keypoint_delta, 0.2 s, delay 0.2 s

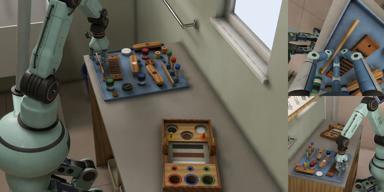R -211 1153 1751, -1 100 0, 96 1 27, 3, tips 0 -12 146, 7 5 144, -6 5 144. Base. Camera 1189, 0 61 79, 100 0 0

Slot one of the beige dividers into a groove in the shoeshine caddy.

R514450476505500501496500501t500511494i493493495m506492496 B500500500
